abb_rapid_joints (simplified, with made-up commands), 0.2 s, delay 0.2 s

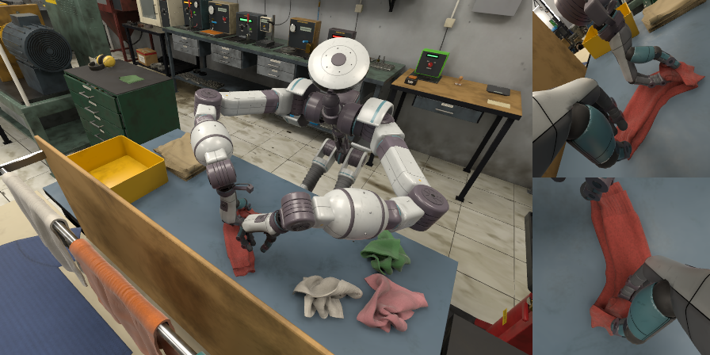R joints 135 28 -101 85 109 -90 56, 717 -37 51, -76 1 -65, 65 0 -76, 19, tips 21 38 153, 30 77 155, 6 77 155. L joints 120 41 -73 83 104 -71 -35, 844 122 100, -1 0 -100, -26 97 0, 20, tips 21 -38 153, 30 -78 154, 6 -79 154. Torso joints 267. Base. Camera 1312 462 825, -65 -45 -61, -60 80 5
T_ROB_R: MoveAbsJ [134.9,28.0,-101.1,85.4,108.6,-90.2,56.2], v10, fine, tool0;
T_ROB_R: g_MoveTo 18.7;
T_ROB_R: Set_thumb [21.3,38.3,153.3];
T_ROB_R: Set_index [29.8,77.3,154.5];
T_ROB_R: Set_middle [5.8,77.5,154.6];
T_ROB_L: MoveAbsJ [119.9,40.7,-73.2,83.2,104.2,-71.0,-35.3], v10, fine, tool0;
T_ROB_L: g_MoveTo 20.1;
T_ROB_L: Set_thumb [21.4,-38.0,152.6];
T_ROB_L: Set_index [29.6,-78.2,154.4];
T_ROB_L: Set_middle [5.7,-78.8,154.2];
Set_torso [266.9];
Set_base [0.0,0.0,0.0];

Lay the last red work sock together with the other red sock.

T_ROB_R: MoveAbsJ [134.6,26.4,-100.5,80.9,108.5,-91.5,53.7], v100, fine, tool0;
T_ROB_R: g_MoveTo 27.9;
T_ROB_R: Set_thumb [21.2,33.9,153.3];
T_ROB_R: Set_index [29.8,81.7,154.6];
T_ROB_R: Set_middle [5.8,82.2,154.6];
T_ROB_L: MoveAbsJ [120.0,40.7,-73.2,83.3,104.2,-71.0,-35.2], v10, fine, tool0;
T_ROB_L: g_MoveTo 20.4;
T_ROB_L: Set_thumb [21.5,-37.6,152.6];
T_ROB_L: Set_index [29.7,-78.2,154.3];
T_ROB_L: Set_middle [5.7,-78.2,154.2];
Set_base [0.0,-0.1,0.0];
